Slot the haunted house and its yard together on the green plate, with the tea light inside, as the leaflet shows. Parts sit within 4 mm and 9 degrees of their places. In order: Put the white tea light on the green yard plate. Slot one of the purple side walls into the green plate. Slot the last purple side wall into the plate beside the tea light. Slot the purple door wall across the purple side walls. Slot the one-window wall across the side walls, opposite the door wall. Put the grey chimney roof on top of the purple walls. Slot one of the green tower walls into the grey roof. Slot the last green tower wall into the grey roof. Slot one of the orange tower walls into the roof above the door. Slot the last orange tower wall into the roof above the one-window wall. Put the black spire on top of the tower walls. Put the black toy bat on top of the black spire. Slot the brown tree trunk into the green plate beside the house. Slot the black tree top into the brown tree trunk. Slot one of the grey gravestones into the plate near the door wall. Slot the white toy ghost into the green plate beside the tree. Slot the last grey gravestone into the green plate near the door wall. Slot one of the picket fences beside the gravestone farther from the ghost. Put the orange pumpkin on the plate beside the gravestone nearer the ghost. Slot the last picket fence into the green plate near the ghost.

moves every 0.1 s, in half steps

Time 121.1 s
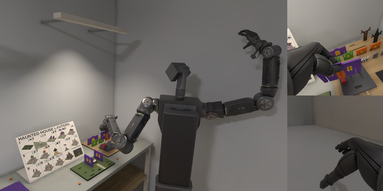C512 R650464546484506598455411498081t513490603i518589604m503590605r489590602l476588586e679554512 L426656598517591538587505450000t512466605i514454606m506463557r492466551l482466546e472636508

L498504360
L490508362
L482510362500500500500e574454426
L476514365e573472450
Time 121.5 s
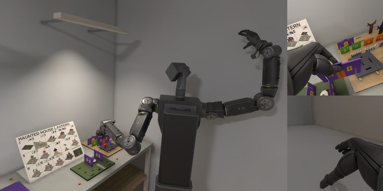C512 R651464545484506598455411498081t513490603i518589604m503590605r489590602l476588586e679554512 L424657574517591538587505450000t512466605i514454606m506463557r492466551l482466546e485628492

L474520368e568486468
L470524381e551486476
L470530395500502500500e531474475
L478532424e512466474
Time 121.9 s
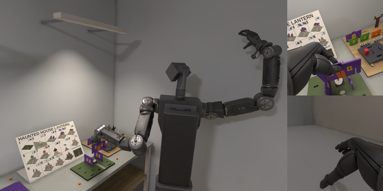C512 R651464545484506598455411498081t513490603i518589604m503590605r489590602l476588586e679554512 L419661555517591538586505450000t512466605i514454606m506463557r492466551l482466546e494625487

L484532451e504476483
L491524477e501488491
L495514492
hold
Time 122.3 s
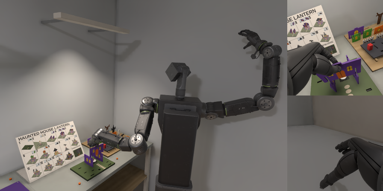C512 R650464545484506598455411498081t513490603i518589604m503590605r489590602l476588586e679554512 L418664550517591538586505450000t512466605i514454606m506463557r492466551l482466546e494622485

Lt502494498r500499499
hold
hold
hold
hold
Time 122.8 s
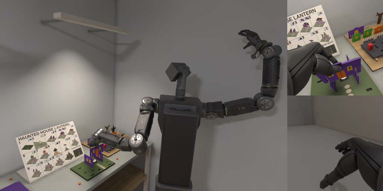C512 R651464545484506598455411498081t513490603i518589604m503590605r489590602l476588586e679554512 L418665550517591538586505450000t513467605i514454606m506463557r492465550l482466546e494622485

L499500504
hold
L498502503
L498502503
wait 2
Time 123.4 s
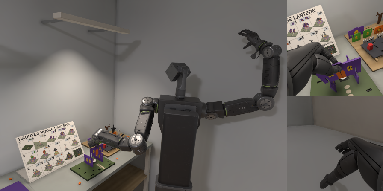C512 R651464545484506598455411498081t513490603i518589604m503590605r489590602l476588586e679554512 L418665550517591538586505450000t513467605i514454606m506463557r492465550l482466546e494622485

L501504503501496503500e507498497
L499508504502492504500e508496495
L501516503e506494494
L501524503e502496497
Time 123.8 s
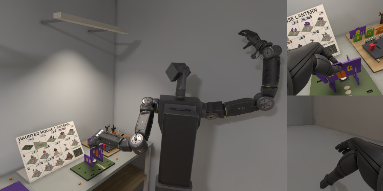C512 R651464545484506598455411498081t513490603i518589604m503590605r489590602l476588586e679554512 L418666550514591540588507452000t513467605i514454606m506463557r492465550l482466546e495621484

L499534502e499502502
L499540502
L498540503
L501538503
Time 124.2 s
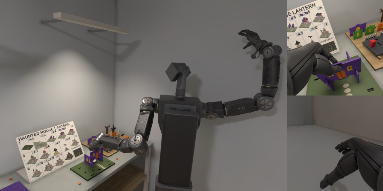C512 R651464545484506598455411498081t513490603i518589604m503590605r489590602l476588586e679554512 L418672550514591540588507453000t513467605i514454606m506463557r492465550l482466546e495622485

L501532503
L499526502
L499518502
hold
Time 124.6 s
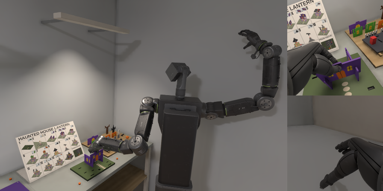C512 R651464545484506598455411498081t513490603i518589604m503590605r489590602l476588586e679554512 L418677550514591540588507453000t513467605i514454606m506463557r492465550l482466546e495624486

hold
hold
hold
L499514502
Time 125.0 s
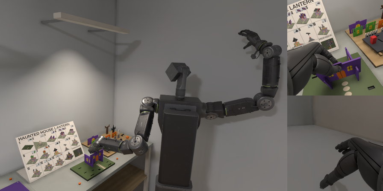C512 R651464545484506598455411498081t513490603i518589604m503590605r489590602l476588586e679554512 L418677550514591540588507453000t513467605i514454606m506463557r492465550l482466546e495625487

L499530502
L499538502
L499538502499502502500t501495499i501506498
Lt500498500i500502500
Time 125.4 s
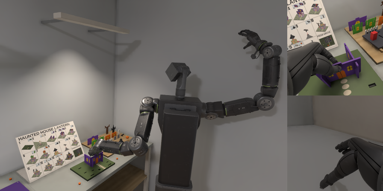C512 R651464545484506598455411498081t513490603i518589604m503590605r489590602l476588586e679554512 L418683550514591540588508452000t513467605i514455606m506463557r492465550l482466546e495627488

Lt500501500i500499500
L501502503500500500500i500498500
Lt500502500i500498500
Lt500503500i499497500
